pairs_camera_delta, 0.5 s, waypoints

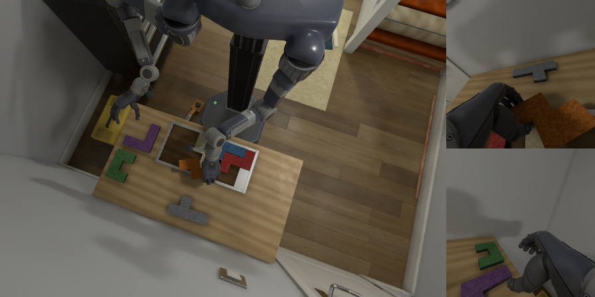R -437 -134 1029, -17 72 67, -87 21 -45, 68, tips 15 5 124, 21 88 126, 4 88 125, -12 88 122, -28 89 109. L -90 115 1064, -26 22 94, -9 -98 20, 42, tips 15 -18 124, 20 -75 125, 4 -75 125, -13 -75 121, -28 -71 109. Base. Camera 1956, 1 -20 -98

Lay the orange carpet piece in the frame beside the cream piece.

R: position x=+0 y=+0 z=+0 grip=+1 thumb thumb_x=+0 thumb_y=+0 thumb_z=+0 index index_x=+0 index_y=+0 index_z=+0 middle middle_x=+0 middle_y=+0 middle_z=+0 ring ring_x=+0 ring_y=+0 ring_z=+0 little little_x=+0 little_y=+1 little_z=+0 | L: position x=-47 y=-64 z=+29 rotation rx=+0.1 ry=+3.6 rz=+20.6 grip=-15 thumb thumb_x=+1 thumb_y=-40 thumb_z=-14 index index_x=+0 index_y=+25 index_z=-7 middle middle_x=+1 middle_y=+14 middle_z=-4 ring ring_x=+0 ring_y=+5 ring_z=-1 little little_x=+0 little_y=+0 little_z=+0 | base forward=+0 left=+0 turn_left=+0.0
